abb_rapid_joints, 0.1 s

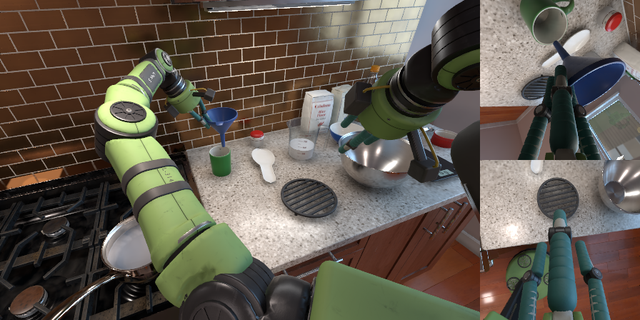R joints 134 8 -82 102 -83 79 -151, 394 120 336, 57 30 -77, 81 -38 45, 46. L joints -41 120 33 46 -40 79 -88, 539 539 228, 44 -27 -86, 83 49 28, 8. Torso joints 723. Camera -31 149 552, 74 36 -57, 41 -91 -3
T_ROB_R: MoveAbsJ [133.8,8.0,-82.2,102.3,-82.6,79.5,-151.3], vmax, fine, tool0;
T_ROB_R: g_MoveTo 46.4;
T_ROB_L: MoveAbsJ [-40.7,120.4,32.8,46.3,-40.1,79.0,-87.8], vmax, fine, tool0;
T_ROB_L: g_MoveTo 8.3;
Set_torso [723.3];

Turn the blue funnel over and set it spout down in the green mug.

T_ROB_R: MoveAbsJ [133.9,7.9,-82.2,102.3,-82.6,79.5,-151.2], vmax, fine, tool0;
T_ROB_L: MoveAbsJ [-40.2,120.6,30.6,46.5,-41.2,76.9,-81.5], vmax, fine, tool0;
T_ROB_L: g_MoveTo 0.0;
